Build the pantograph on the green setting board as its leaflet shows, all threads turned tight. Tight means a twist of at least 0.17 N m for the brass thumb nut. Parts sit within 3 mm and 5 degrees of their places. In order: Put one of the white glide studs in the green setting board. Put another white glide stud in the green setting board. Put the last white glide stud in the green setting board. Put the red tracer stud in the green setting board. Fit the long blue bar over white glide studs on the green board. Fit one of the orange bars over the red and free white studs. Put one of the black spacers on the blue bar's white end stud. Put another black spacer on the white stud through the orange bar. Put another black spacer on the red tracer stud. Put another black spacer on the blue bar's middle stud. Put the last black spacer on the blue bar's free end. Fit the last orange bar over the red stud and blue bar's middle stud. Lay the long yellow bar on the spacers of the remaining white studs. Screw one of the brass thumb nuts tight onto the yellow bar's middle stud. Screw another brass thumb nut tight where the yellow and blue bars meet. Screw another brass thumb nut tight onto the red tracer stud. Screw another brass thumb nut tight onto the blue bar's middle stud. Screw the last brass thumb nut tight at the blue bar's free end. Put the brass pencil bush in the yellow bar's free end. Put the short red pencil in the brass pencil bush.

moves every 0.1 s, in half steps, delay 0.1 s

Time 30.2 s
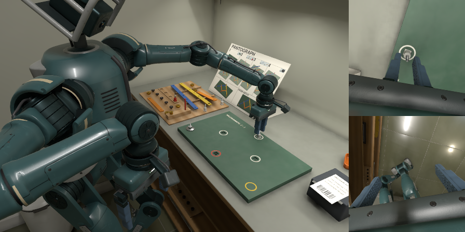C531 R483612344500600501443500418110e422566300 L586656473499600501419500442025e524580508

L432466589500482500500
L420478599500480500500
L417488602500480500500
L417494606500478502500
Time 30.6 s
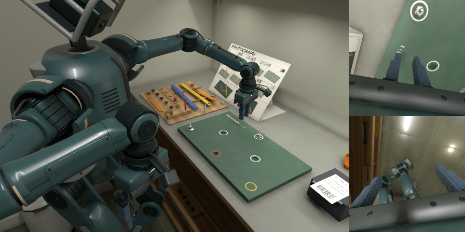C531 R483612344500600501443500418110e422567300 L571648492500600501427501431025e514572531

L417500602500478502500e413498590
L417502602500480500500e407504581
L417506604500480500500e398512573
L422510601500480502500
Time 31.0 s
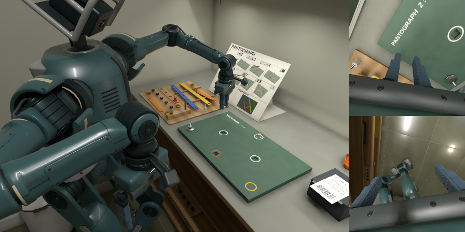C531 R483612344500600501443500418110e422566300 L552648515501600501439501421025e494571552

L430514588500482502500
L442516572502484500500
L460520550502490500500
L475520531500494502500
